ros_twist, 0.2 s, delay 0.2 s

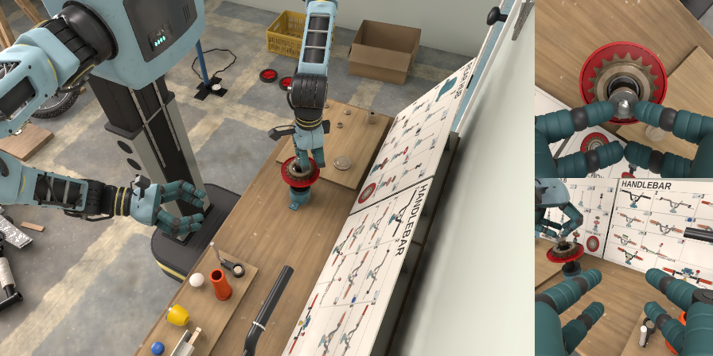R 320 -272 211, 82 47 -31, 50 -87 0, 39, tips 19 -28 131, 19 28 131, -19 28 131, -19 -28 131. L 455 -3 155, -1 0 -100, -62 78 0, 13, tips 19 14 110, 19 -15 109, -19 -8 105, -19 8 105. Base. Camera 706 -572 905, -33 51 -80, 88 48 -7

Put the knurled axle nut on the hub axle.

right_twist: {linear: {x: 0.000, y: 0.000, z: 0.000}, angular: {x: 0.00, y: 0.00, z: 0.00}}
right_gripper: {position: 0.039}
right_thumb: {thumb_x: 0.000, thumb_y: 0.000, thumb_z: 0.000}
right_index: {index_x: 0.000, index_y: 0.000, index_z: 0.000}
right_middle: {middle_x: 0.000, middle_y: 0.000, middle_z: 0.000}
right_ring: {ring_x: 0.000, ring_y: 0.000, ring_z: 0.000}
left_twist: {linear: {x: -0.008, y: 0.011, z: -0.004}, angular: {x: -0.01, y: -0.01, z: 0.73}}
left_gripper: {position: 0.031}
left_thumb: {thumb_x: 0.000, thumb_y: 0.046, thumb_z: 0.001}
left_index: {index_x: 0.000, index_y: -0.042, index_z: 0.004}
left_middle: {middle_x: 0.000, middle_y: -0.056, middle_z: 0.010}
left_ring: {ring_x: 0.000, ring_y: 0.056, ring_z: 0.010}
cmd_vel: {linear: {x: 0.000, y: 0.000}, angular: {z: 0.00}}
